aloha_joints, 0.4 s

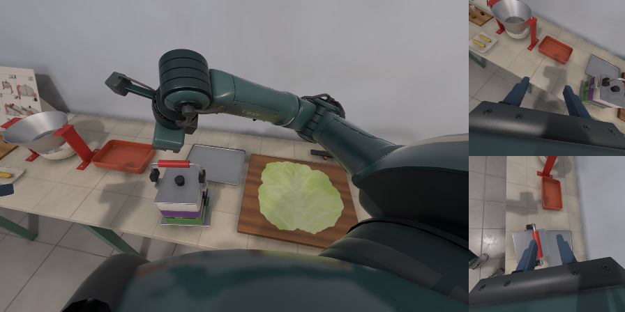R joints 67 29 -58 125 -132 101 11, 456 -57 334, 58 19 -79, 76 -46 45, 38. L joints 29 63 -18 124 -118 71 19, 493 277 310, 66 -26 -71, -38 -93 -1, 68. Torso joints 446. Base. Head -29 47. Camera 99 -38 613, 60 -33 -73, -48 -87 0
[0.507, 1.098, -0.322, 2.162, -2.068, 1.238, 0.336, 0.62, 1.164, 0.505, -1.010, 2.189, -2.310, 1.762, 0.189, 0.35, 0.446, 0.000, 0.000, 0.000, -0.506, 0.819]

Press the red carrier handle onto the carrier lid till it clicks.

[0.508, 1.098, -0.322, 2.163, -2.068, 1.239, 0.337, 0.62, 1.157, 0.535, -0.992, 2.216, -2.293, 1.762, 0.184, 0.35, 0.446, 0.000, 0.000, 0.000, -0.505, 0.819]
